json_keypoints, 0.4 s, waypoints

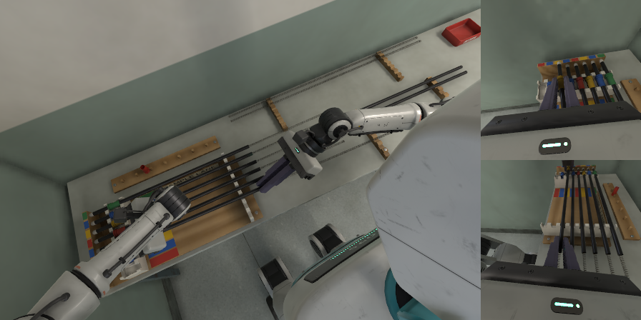R 373 36 74, -1 80 -61, 98 -11 -17, 11. L 423 452 94, 10 78 -62, 99 -12 0, 16. Base. Camera 201 147 775, 37 -13 -92, -50 -86 -8
{"right": {"points": [375.3, -59.3, 146.3, 358.4, 37.8, 76.2, 388.5, 34.3, 70.9]}, "left": {"points": [411.8, 358.4, 168.3, 441.4, 450.1, 94.5, 405.5, 454.4, 94.4]}, "base": [0.0, 0.0, 0.000]}

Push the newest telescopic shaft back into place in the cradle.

{"right": {"points": [375.9, -58.7, 146.3, 363.7, 37.5, 75.0, 383.3, 35.3, 71.5]}, "left": {"points": [409.6, 359.1, 166.3, 436.4, 451.3, 92.5, 404.5, 454.9, 92.4]}}
